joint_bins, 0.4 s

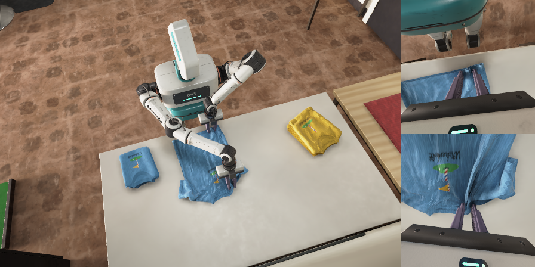R joints 98 -16 -101 34 -88 78 -130, 628 78 17, 30 0 -95, -1 100 0, 20. L joints 145 14 -126 133 128 -47 87, 265 71 15, 0 0 -100, -1 100 0, 29. Torso joints 201. Base. Camera 1013 -99 1344, -49 7 -87, 26 96 -7

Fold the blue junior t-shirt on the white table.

128 128 128 128 128 128 128 39 128 128 127 129 127 129 129 35 128 128 128 128
